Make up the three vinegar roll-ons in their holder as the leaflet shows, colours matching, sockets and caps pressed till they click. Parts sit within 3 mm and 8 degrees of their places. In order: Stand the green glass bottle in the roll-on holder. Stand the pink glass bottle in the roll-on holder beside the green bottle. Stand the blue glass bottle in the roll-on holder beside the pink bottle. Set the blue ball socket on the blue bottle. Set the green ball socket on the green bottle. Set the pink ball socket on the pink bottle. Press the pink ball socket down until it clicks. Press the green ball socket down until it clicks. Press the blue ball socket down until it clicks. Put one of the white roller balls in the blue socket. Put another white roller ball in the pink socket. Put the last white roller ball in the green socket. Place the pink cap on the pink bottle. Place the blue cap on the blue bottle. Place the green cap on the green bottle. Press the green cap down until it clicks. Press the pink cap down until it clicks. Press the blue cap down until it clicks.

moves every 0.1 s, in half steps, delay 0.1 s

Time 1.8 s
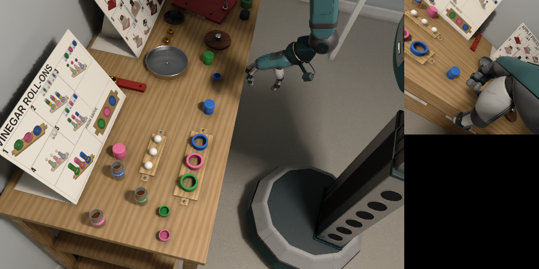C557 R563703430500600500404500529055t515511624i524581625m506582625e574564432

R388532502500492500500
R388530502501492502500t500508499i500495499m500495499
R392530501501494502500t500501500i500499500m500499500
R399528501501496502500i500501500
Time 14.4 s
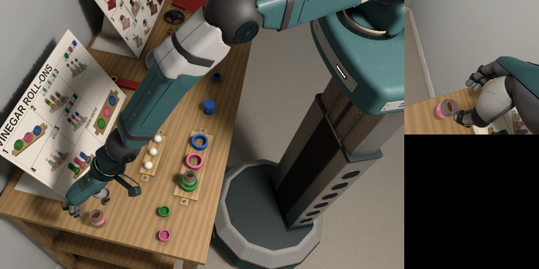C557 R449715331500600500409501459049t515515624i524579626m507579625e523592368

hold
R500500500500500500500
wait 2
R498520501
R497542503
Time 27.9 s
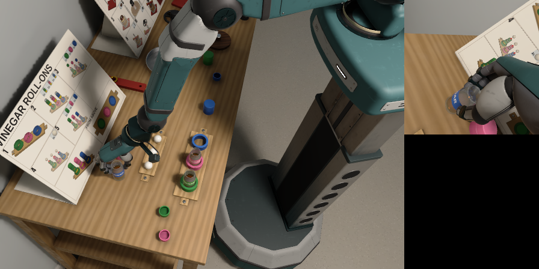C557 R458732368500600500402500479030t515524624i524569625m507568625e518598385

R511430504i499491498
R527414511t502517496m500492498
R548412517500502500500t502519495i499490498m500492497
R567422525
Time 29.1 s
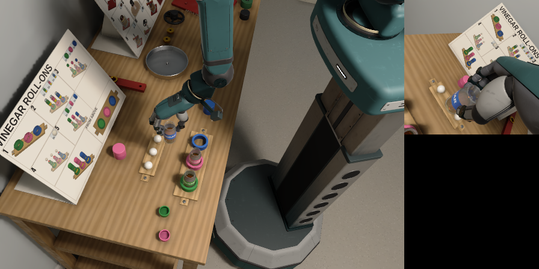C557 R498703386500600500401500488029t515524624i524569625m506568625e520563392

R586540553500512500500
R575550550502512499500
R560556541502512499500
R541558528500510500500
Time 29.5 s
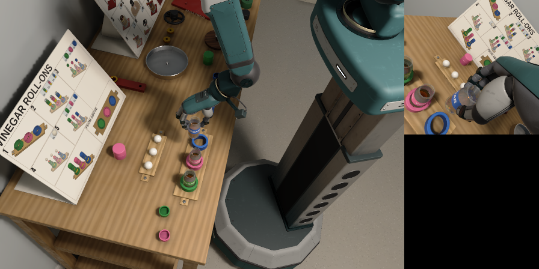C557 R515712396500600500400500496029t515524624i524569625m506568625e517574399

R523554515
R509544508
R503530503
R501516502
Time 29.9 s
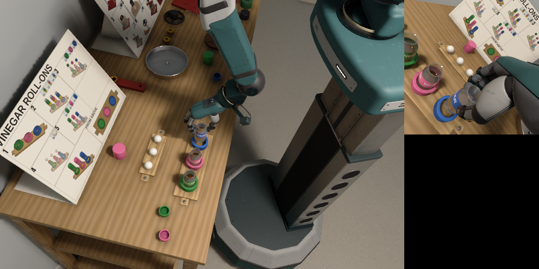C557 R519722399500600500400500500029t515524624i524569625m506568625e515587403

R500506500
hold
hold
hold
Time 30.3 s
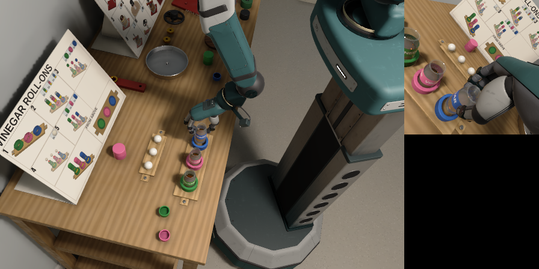C557 R519724399500600500400500500029t515524624i524569625m506568625e515589403

R501502502500502500500
R501504502
R501508502498502501500
R500508500498504501500
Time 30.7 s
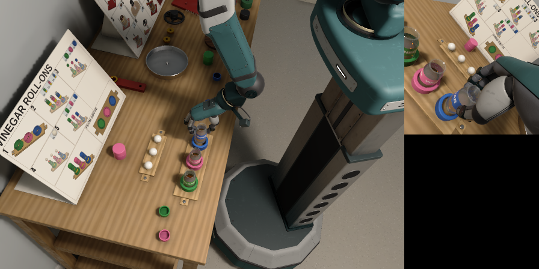C557 R520724399500600500400500500029t515524624i524569625m506568625e515590403

R503514500
R503518500
R500522500500500500500
R497522500
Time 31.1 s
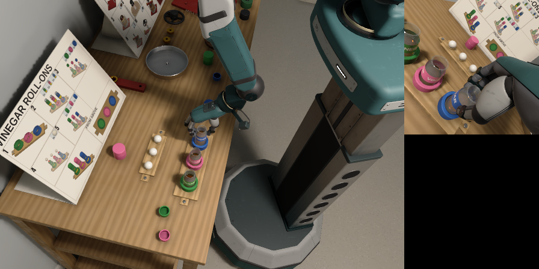C557 R520728399499600499400499502029t515524624i524569625m506568625e515593403

R500518500
R500510500
hold
Ri498489497
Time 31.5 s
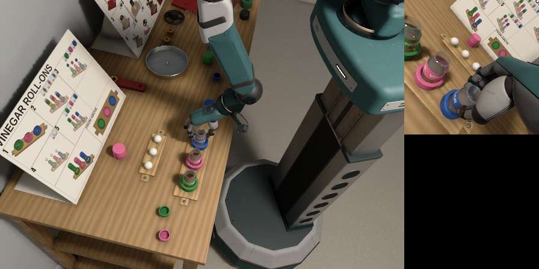C557 R520731399499600499400499502029t515524624i524569625m506568625e516597403

hold
hold
R500500500t501510498i499495499m500496499
Rt500501500i501500500m500500501
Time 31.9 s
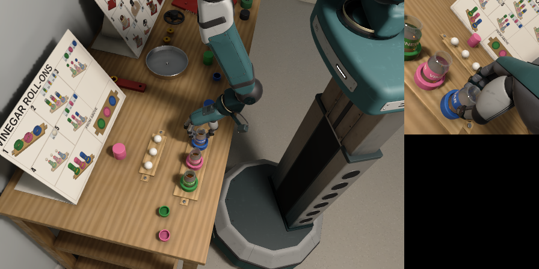C557 R520731399499600499400499502029t515524624i524569625m506568625e516597403

Rt500498500i501502500m500502500
Rt500496500i500504500m500504500
Rt500493500i500508500m500508500
Rm500508500
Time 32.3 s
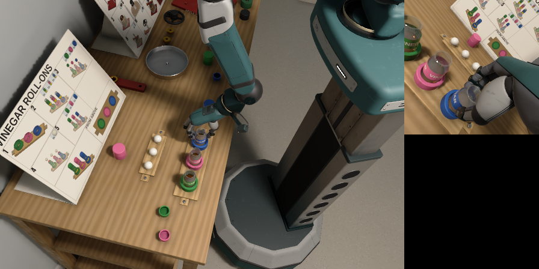C557 R520731399499600499400499502036t515521624i524572625m506571625e516597403

Ri500504500m500505500
Rt500499500
R500494500
R500480500
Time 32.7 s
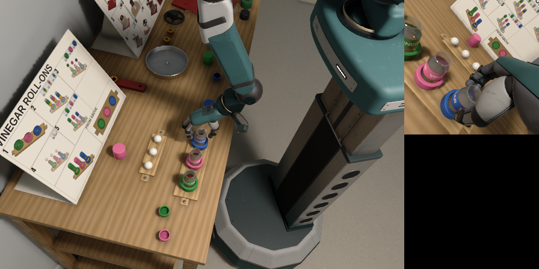C557 R520731399499600499400499502047t515516624i524578625m506578625e516597403

R500464500t500504500i499498500m500499500
R500452500t500509499i499496499m500496499
R502446509500504500500t500504500i500498500m500498500
R505440525500508500500t500498500
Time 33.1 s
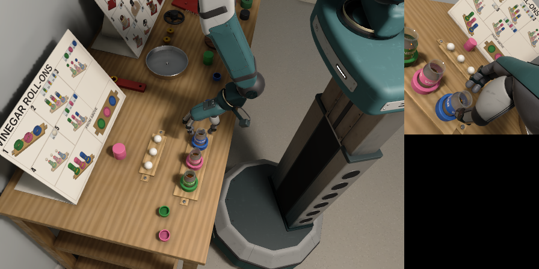C557 R520723399499600499400499502039t515521624i523575625m506575625e515591403

R509438545500516500500
R511436566500524500500
R515444584500530500500
R518460594502532499500
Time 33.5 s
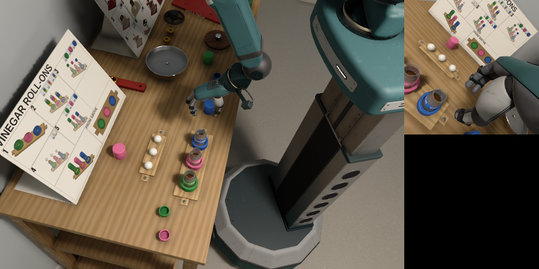C557 R522710409499600499401499515042t515518624i524576625m506575625e516578412

R519480598502534499500
R521496600502536499500
R522510601502536499500
R523520603502536499500
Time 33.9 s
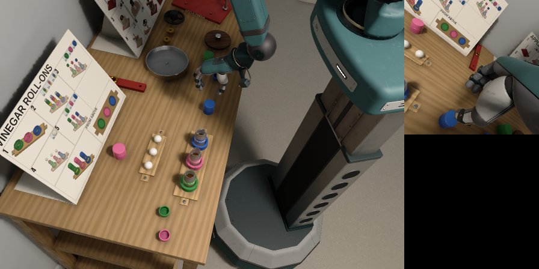C557 R526707429499600499408500539043t515518624i524576625m506575625e522572432

R522528604502534499500
R522532604502532499500
R523536603502530499500
R523540600503530500500
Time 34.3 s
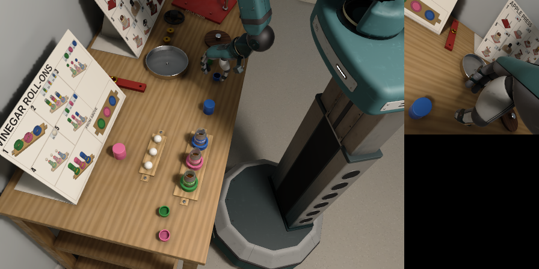C557 R530713449500600499420500559043t515518624i524576625m506575625e531576451

R523544593503526500500
R519544583502522499500
R517542567502518499500
R512538549500512500500
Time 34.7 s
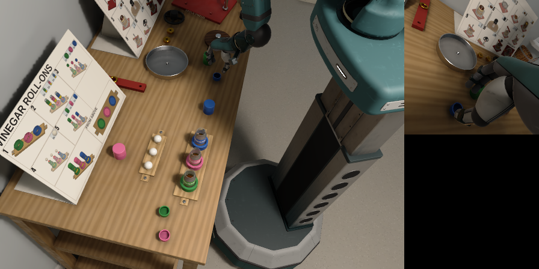C557 R534722467500600500431500573043t515518624i524576625m506575625e541583464

R510532531500508500500
R504524515
R501514504
hold
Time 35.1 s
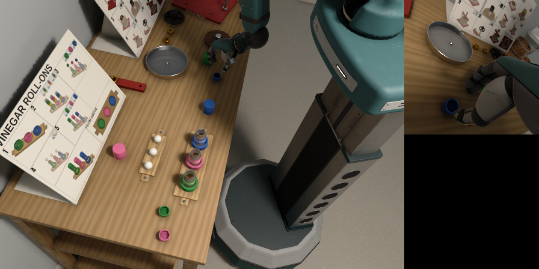C557 R535728473500600500435500576043t515518624i524576625m506575625e545589468

hold
hold
R501516502
R501532502
R503542500
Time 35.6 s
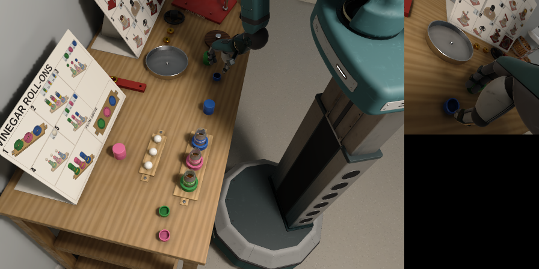C557 R535729473500600500435500576043t515518624i524576625m506575625e545590468

R503544500500500500500
R502540499
R500534500
R500522500t500506500i500497500m500497500
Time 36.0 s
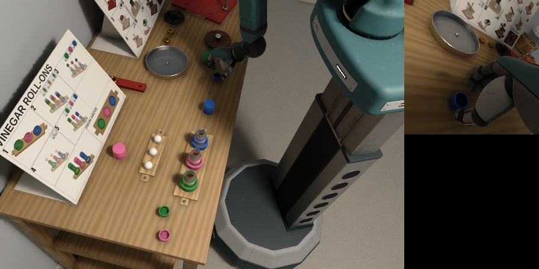C557 R536738473500600500435500576043t515518624i524576625m506575625e546599467

R500514500t500501500i500499500m500499500
Rt500507499i499496499m500496499
Rt500499500i500501500m500501500
Ri500501500m500501500
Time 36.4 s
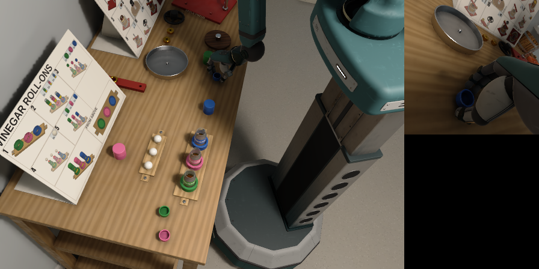C557 R536741473500600500435500576037t515521624i524573625m506573625e546602467

Rt500502501i500497501m500496501
Rm500496500
Rt500505500i500495500m500495500
Rt500505500i500493500m500495500
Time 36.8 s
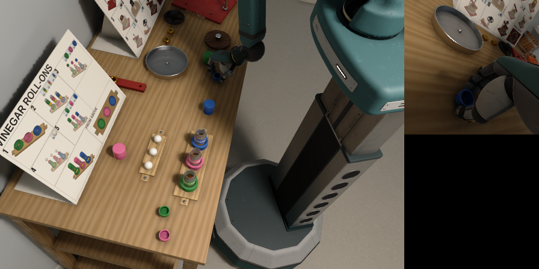C557 R536741473500600500435500576031t515524625i523570626m506570625e546602467

Rt500505500i500493500m500495500
Rt500499500i500499500m500495500
Ri500500499m500494500
Rt501509498i499494498m500497499
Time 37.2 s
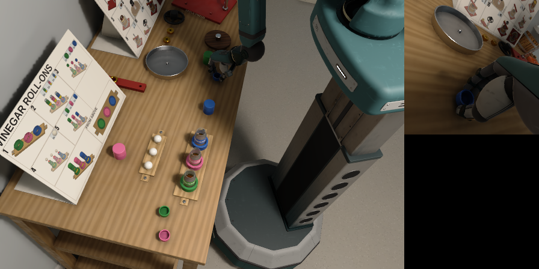C557 R536741473500600500435500576027t515524625i524567626m506565626e546602467

Rt501518496i499490498m500496498
Rt501515497i499492499m500498498
Rt501515496i499491498m500496498
Rt502515496m500495497
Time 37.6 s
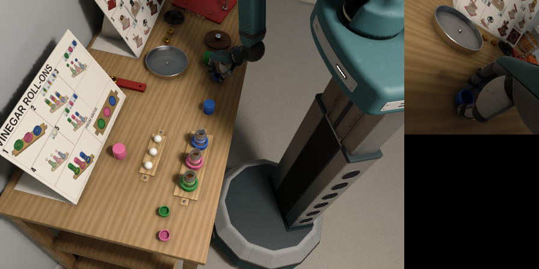C557 R536741473500600500435500576024t515526625i524566626m506565625e546602467

Ri499490497
Rt502515496m499494498
Rt502516496i498490497
R500492500i498490497
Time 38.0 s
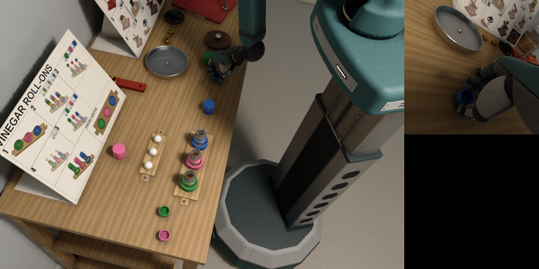C557 R536741473500600500435500576023t515527624i525565626m506564625e546602467

R500478500t502517495m500494498
R499452496i498489497
R498424488500498500500t503518495
R494410471500492500500
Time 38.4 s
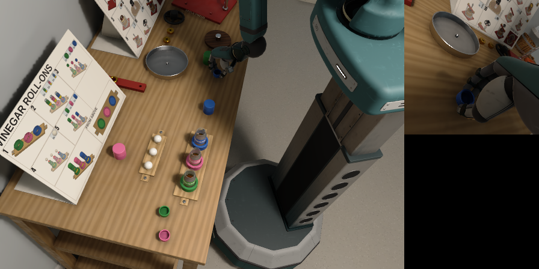C557 R536734472500600500435500576023t515527624i524566626m506564625e545598467

R488410448500486500500t503520494i498488496m500493497
R484422425500480500500i498487496
R480438407500474500500
R477452397500470500500
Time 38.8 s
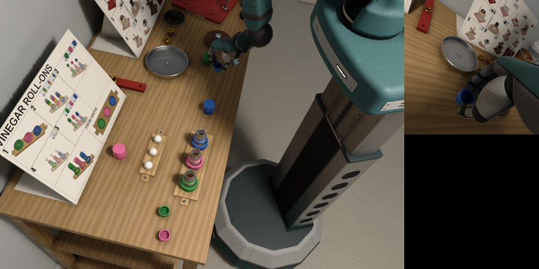C557 R533717461500600500427500568023t515527624i524565626m506564625e540581462

R476462393500466500500
R475470391499464498500
R473476390499464498500
R475484391498464501500
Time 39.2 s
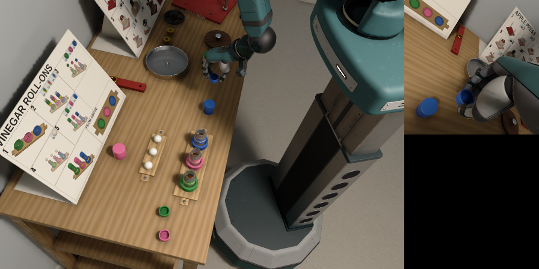C557 R529709440500600501413500549023t515527624i524565626m506564625e529575447

R476490393498462501500
R477500394500462500500
R477510397498462501500
R479520400498466501500
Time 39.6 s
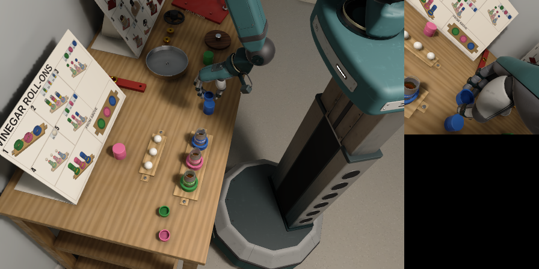C557 R524708419500600501403500524023t515527624i524565626m506564625e520574427

R482526406497468500500
R486530423499474498500
R491534445500482500500
R494532468498490501500
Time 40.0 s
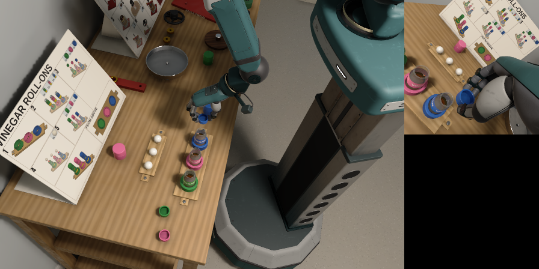C557 R520714402500600500400500503023t515527624i524565626m506564625e516578407

R497526484
R499516496500498500500
hold
hold
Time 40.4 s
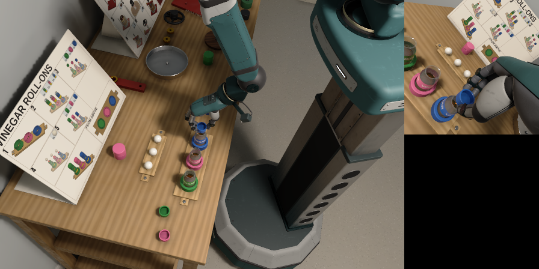C557 R520719399500600500400500500023t515527624i524565626m506564625e515584403

hold
R500504500497504500500
R500508500494508499500
R501510502493510501500
R501510502493510501500
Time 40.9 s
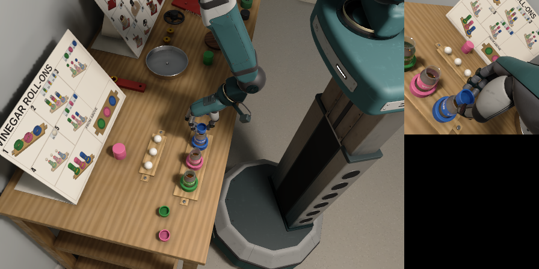C557 R520720399500600498400500503023t515527624i524565626m506564625e515585403

R501512502
R500512500
R500508500
R500504500
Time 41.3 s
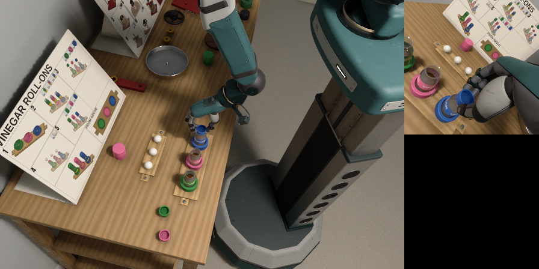C557 R520722399500600495400500507023t515527624i524565626m506564625e515588404

R500502500
hold
Ri497486496m500494498
hold
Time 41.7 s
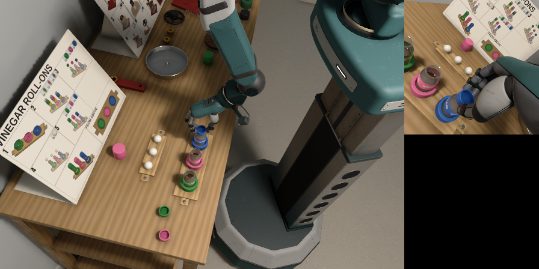C557 R520722399500600495400500507023t515527624i524565626m506564625e515588404

Rt502516496i498489497m500495499
Rt501505499i500496499m500498499
Rt500499500i501501500m500501500
Rt500497500i500503500m500503500
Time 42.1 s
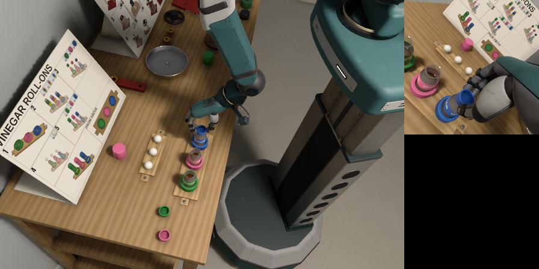C557 R520722399500600495400500507024t515526625i524566626m506564625e515588403

Rt500496500i500505500m500505500
Rt500492500i500509500m500510500
Rt500495500i500507500m500507500
Ri500503499
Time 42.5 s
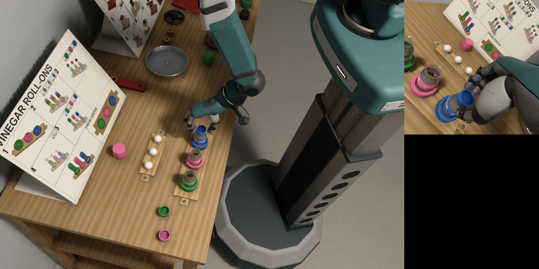C557 R520722399500600495400500507038t515520625i524573626m506572625e515588403

hold
hold
R500498500t500499500i500501500m500502500
R500486500
R499474498
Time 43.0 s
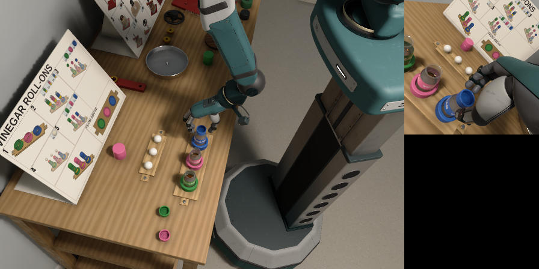C557 R520722399500600495400500507041t515519625i524575625m506575625e515588403

R497462490500496500500
R492454475500492500500
R482444453500482500500
R471442431502476499500
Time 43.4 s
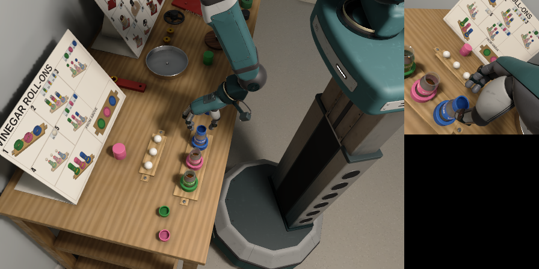C557 R519715397500600495400500504043t515518625i524575625m506576625e516580401

R464456413502470499500
R459474401501468502500
R458494397501470502500
R458510397501472502500
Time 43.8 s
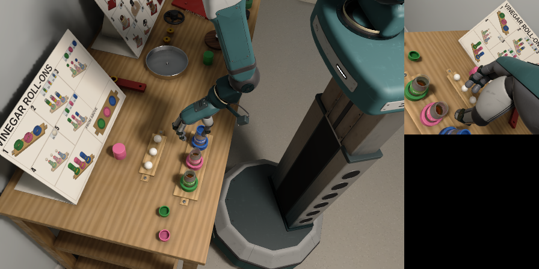C557 R512706381501600497401500484043t515518625i524575625m506576625e519568387

R460524398503472500500
R461534400503474500500
R462544404501478502500
R463550409501480502500
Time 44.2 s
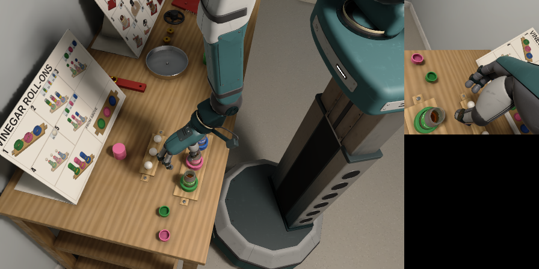C557 R503710361501600499406501465043t515518625i524575625m506576625e523570373

R469554419501484502500
R477552431500486500500
R483548449498490501500
R488542463498494501500
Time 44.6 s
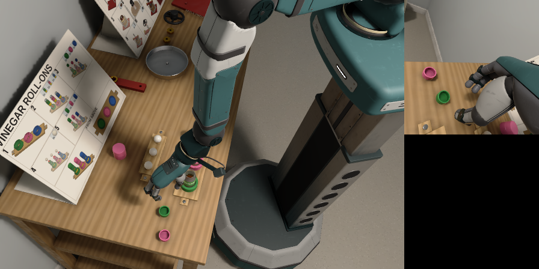C557 R496721344501600500411501454043t515518625i524575625m506576625e525580364

R493532480
R498520491
R500510500
hold
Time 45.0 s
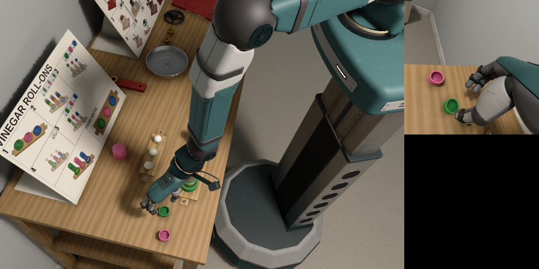C557 R494728339500600500413500451043t515518625i524575625m506576625e526588361

hold
hold
R500514500
R501530502
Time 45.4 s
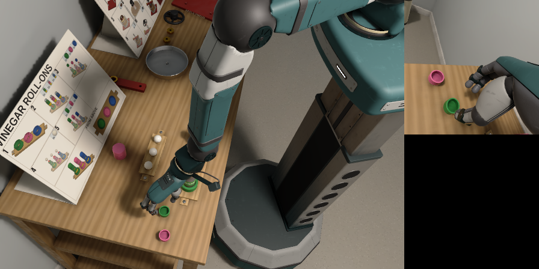C557 R494729339500600500413500452043t515518625i524575625m506576625e526588361

R501542502
R500544500
R500540500
R500532500t500502500
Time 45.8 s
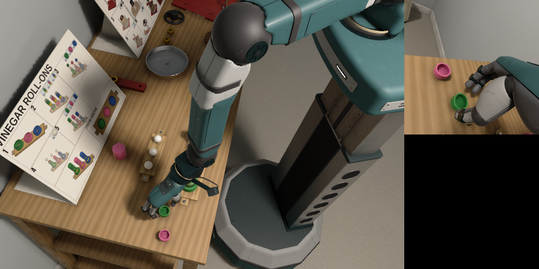C557 R494737339500600500413500452043t515518625i524575625m506576625e526596362

R498520501t501506499i499498500m500498500
R498512501t500501500i499500500m501500500
Ri500499500m500498500
R500502500m500499500
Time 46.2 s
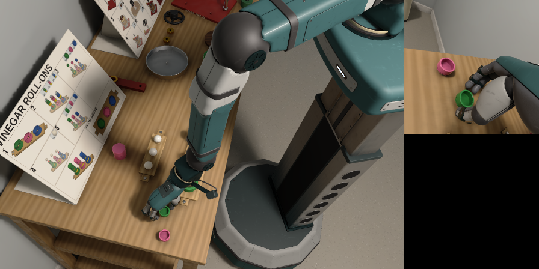C557 R494741339500600500412500452039t515521624i523575625m507575625e527601362

Rt500504500i500496500m500495500
Rt500505500i500496500m500495500
Rt500505500i500496500m500495500
Rt500505500i500496500m500495500
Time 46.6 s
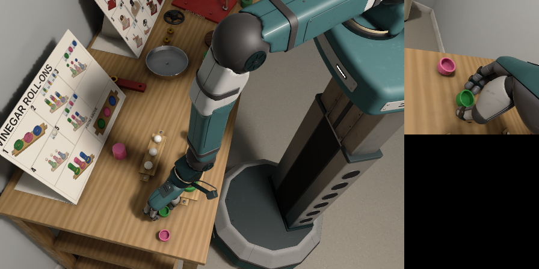C557 R494741339500600500412500452032t515523624i524571625m507570625e527601362

Rt500504500i500496500m500495500
Rt500504500i500496500m500495500
Rt500503499i500499500m500499499
Rt501511497i499497499m500496498
Rt502518495i499493498m499493497
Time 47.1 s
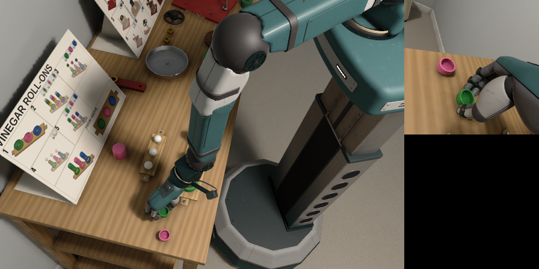C557 R494741339500600500412500452026t515526625i524568625m507566626e527601362

Rt502519494i499491497m499491497
Ri499490498
Rt501518495m500491497
hold
